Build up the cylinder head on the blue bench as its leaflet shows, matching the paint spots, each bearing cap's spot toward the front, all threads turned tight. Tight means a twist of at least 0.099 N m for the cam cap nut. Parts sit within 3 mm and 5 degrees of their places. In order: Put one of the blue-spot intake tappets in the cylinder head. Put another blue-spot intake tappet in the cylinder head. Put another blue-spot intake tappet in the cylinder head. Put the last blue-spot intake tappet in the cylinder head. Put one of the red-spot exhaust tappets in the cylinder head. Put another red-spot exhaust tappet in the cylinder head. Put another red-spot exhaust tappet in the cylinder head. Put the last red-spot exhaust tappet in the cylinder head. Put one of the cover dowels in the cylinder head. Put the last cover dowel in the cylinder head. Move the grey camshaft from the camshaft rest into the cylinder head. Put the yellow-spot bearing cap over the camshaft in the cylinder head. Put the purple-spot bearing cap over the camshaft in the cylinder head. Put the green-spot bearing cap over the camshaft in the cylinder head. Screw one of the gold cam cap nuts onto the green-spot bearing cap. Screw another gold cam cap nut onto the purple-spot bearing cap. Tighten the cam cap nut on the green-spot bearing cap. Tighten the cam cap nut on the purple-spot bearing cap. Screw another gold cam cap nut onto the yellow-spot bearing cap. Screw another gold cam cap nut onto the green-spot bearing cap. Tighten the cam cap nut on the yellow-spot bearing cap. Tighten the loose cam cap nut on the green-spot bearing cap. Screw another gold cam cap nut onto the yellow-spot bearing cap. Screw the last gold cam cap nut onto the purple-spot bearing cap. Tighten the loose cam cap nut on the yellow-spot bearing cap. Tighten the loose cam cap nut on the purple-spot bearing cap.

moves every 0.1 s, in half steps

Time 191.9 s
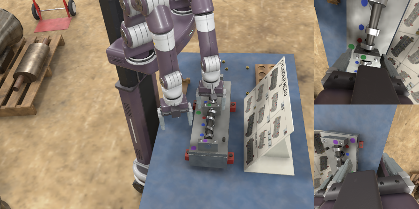C544 R489741472500600500401500489094e482616487 L526757507500600500598500482088e520641545

L502452510500500500460
L508454523500500500460
L521464541500500500460
L536480569
L548494589
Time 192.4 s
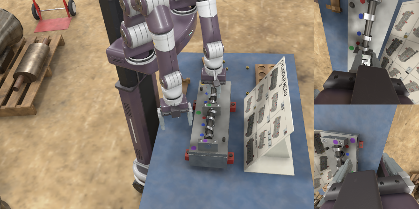C544 R489741472500600500401500489094e482616487 L529747513500600499598500482027e523630552

L551502595501502498500
L551504595501504498500
L550502597
L550502597503502499500
L551502595503504499500
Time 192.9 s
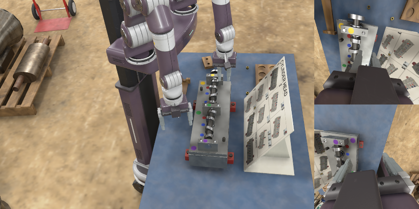C544 R489741472500600500401500488094e482616487 L545747541500600499598500480027e534624564

L551506595
L551512595500504500500
L550522594
L548536589501504498500
L545548585
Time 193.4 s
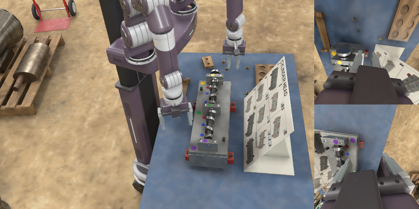C544 R489741472500600500401500489094e482616487 L559753566500600499597500477027e549627576

Re501500498 L544556583501504498500e557552546
L544558580500504500500
L544556580
L546554579501502498500
L547556577501504498500
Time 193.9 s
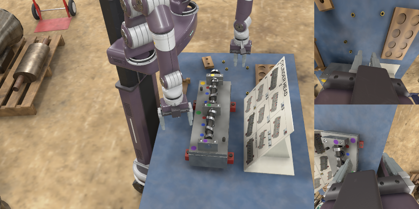C544 R489741472500600500401500489094e482616487 L571769588499600500597501474027e565642591

L547554577
L549554578501502498500
L546552575
L542548565
L535542550
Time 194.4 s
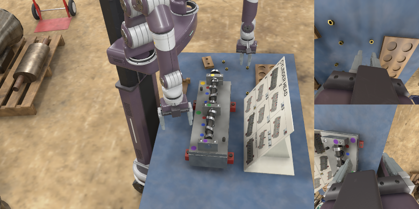C544 R489741472500600500401500489094e482616487 L582784608499600500596501472027e574657609

L523532533
L515520519
hold
hold
hold
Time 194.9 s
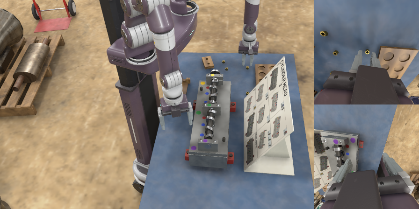C544 R489741472500600500401500489094e482616487 L586789613500600500596500472027e576662613

hold
hold
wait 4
L498500499
hold
hold
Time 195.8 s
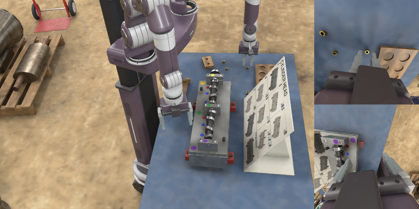C544 R489741472500600500401500489094e482616487 L586790613500600500596500472027e576663613

hold
L499510502
L502524501500502500500
L502524501
L500516500
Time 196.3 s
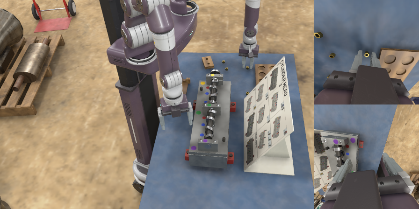C544 R489741472500600500401500489094e482616487 L586794613500600500596500471027e576667613

L500512500
L497510501
hold
hold
L499498502500500500473
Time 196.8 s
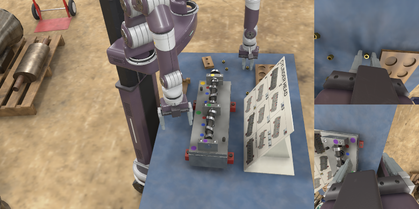C544 R489741472500600500401500489094e482616487 L586796613500600500596500471027e576669613

hold
hold
hold
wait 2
R515496519500500500460 L498484499
R535492541500502500460 L497468501
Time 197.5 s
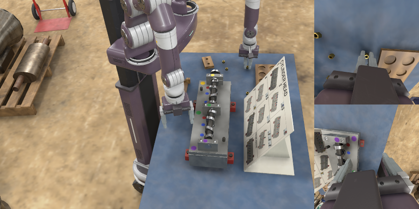C544 R492741475500600500401500489076e483616488 L586794613500600500596500471012e576668613

R552492564500506500460 L497458501
R562492579500508500466 L497458501
R566494585501510498500 L497466501
R567496588501512498500 L497476501
R565498591501514498500 L497486501
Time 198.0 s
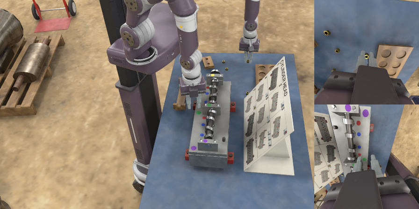C544 R509740496500600499400500498027e497614502 L586785613500600500596500471012e576658613

R563498590501516498500e545502574
R560500591500516500500e537506576
R557502594500516500500e529508577 Le504500502
R555504597501516498500
R549508599504518497500
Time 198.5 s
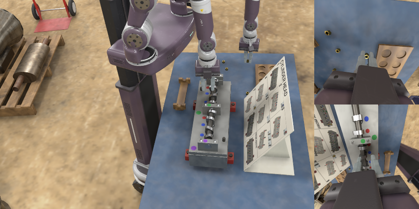C544 R525741521500600498401500514027e508615523 L586785613500600500596500471012e576658613

R548510598504518497500
R546512597503516499500
R544514600503516499500
R539514602504516497500
R537514601504514497500
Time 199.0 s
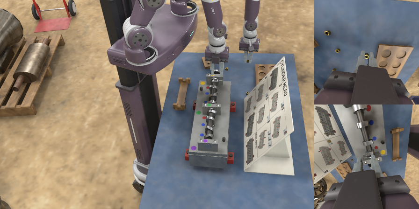C544 R538745548500600499404500529027e514621542 L586785613500600500596500471012e576658613

R535518600503512499500
R532520601503510499500
R528524596503506499500
R522530577503504499500
R515536558
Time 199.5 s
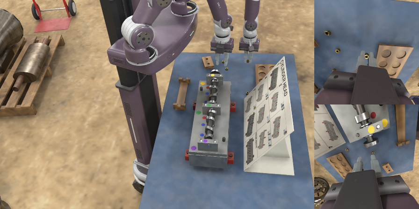C544 R546752572499600499406500535027e518631559 L586785613500600500596500471012e576658613

R505560532
R501586512
R499602502
R498604499
R498594499
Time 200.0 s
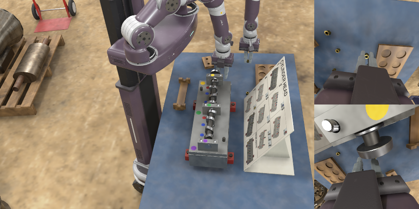C544 R547777575499600499406499535027e525652565 L586785613500600500596500471012e576658613

R496580500
R496558500
R496538498
R498518499
hold
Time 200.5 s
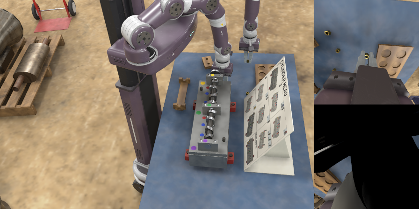C544 R547789575500600500406500535027e527665566 L586785613500600500596500471012e576658613

R498500499
hold
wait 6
R496510498
R496522495 L496498498
R496520495
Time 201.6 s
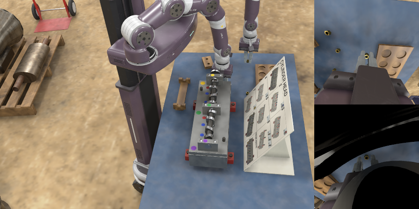C544 R547791575500600500406500535027e528668566 L586785613500600500596500471012e576658613

R496514498
R497512501
R497510501
R498504499
R498500499
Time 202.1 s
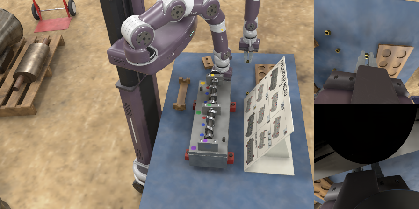C544 R547795575500600500406500535027e528671566 L586785613500600500596500471012e576658613

R498498499501500498473
hold
R498498499500500500500
hold
hold
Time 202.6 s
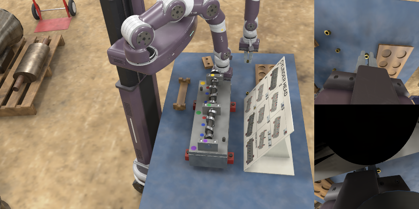C544 R547795575500600500406500535012e528671566 L586785613500600500596500471012e576658613

hold
R497472501
R497440501
R496414498
R496400498
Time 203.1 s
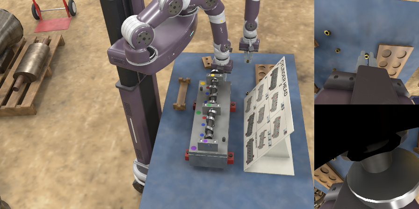C544 R547781575501600500406501535012e527660565 L586785613500600500596500471012e576658613

R499402497
R505414491
R521436473
R541456449499496502500
R557466431500484500500
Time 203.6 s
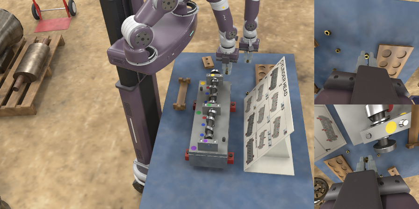C544 R553763567500600500405500532012e525643558 L586785613500600500596500471012e576658613

R563470420500472500500
R564470414498462499500
R560470412498454499500
R557472410498444499500
R552472407498434499500 L496494498
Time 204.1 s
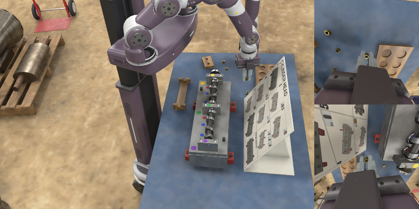C544 R571756543499600501401500489012e530641541 L586785613500600500596500471012e576658613

R544474408498428499500 L494480490
R538474411498426499500 L490464476
R527476415498426499500 L476456451
R520476420499424497500 L467456426
R512476427499424497500 L460458413500498500500
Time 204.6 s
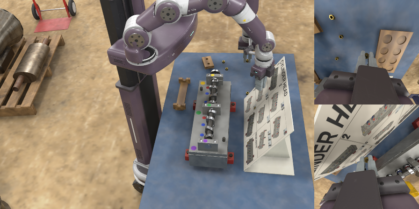C544 R579749520500600501432501426012e531641526 L582774600500600500596500472012e571649604

R505478430498424499500e498496478 L454460412e459464428
R500482436497424501500e498498465 L453462414500498500500e450466433
R494488438498426499500 L451462413
R489492440498426499500 L452462411499498502500
R484496441498424499500 L450464410
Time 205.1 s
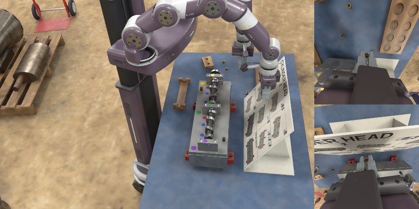C544 R579746503500600500498500400012e530640516 L570764575501600501596500474012e557639585

R477496445500424500500 L447466413499496502500
R470494446499424502500 L446466415
R465492447497424501500 L446468415
R460492447498426499500 L444468414499498502500
R452492450498426499500 L441470414499496502500
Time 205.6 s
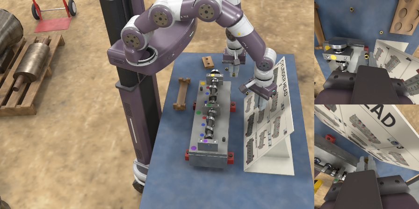C544 R570745488500600500565500424012e526638507 L556755551501600501597499476012e542632571

R447492451500424500500 L440470416497496501500
R438494451499424502500 L439472418497496501500
R427494450497426501500 L436474421
R415494450497426501500 L434476420499498502500
R405496452499428502500 L431480420
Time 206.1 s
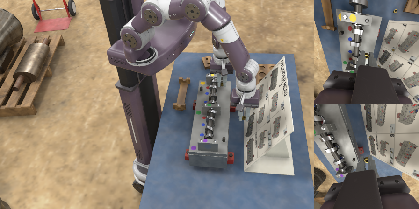C544 R550744474500600500599500485012e516631498 L539748529501600500598499479012e528629562

R401498456499436502500 L429484421499498502500
R397498459499446502500 L429488424
R394500464499456502500 L435492434
R395502471499466502500 L445496446
R404504476499480502500 L459504462
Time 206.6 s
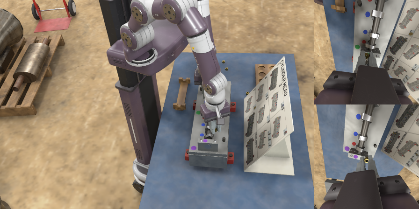C544 R522744463501600501596499528012e501625488 L522746510501600501598500479012e516633553

R417504481499492502500 L475510478
R439508488 L490506490
R462512495
R482506500
L501498503500498500500
